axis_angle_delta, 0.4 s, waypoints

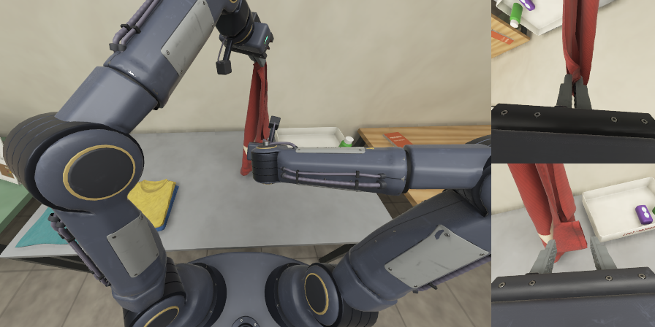R 454 -73 314, 81 -12 -57, -14 -99 0, 51. L 565 -40 542, 62 -41 -67, 56 83 1, 3. Base. Head 0 50. Camera 49 0 709, 64 0 -77, 0 -100 0

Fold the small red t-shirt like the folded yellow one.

right position: 0.0 0.0 0.0
left position: 0.0 0.0 0.0; gripper: 0.6
base: 0.0 0.0 0.0
head: 0.1 -0.2
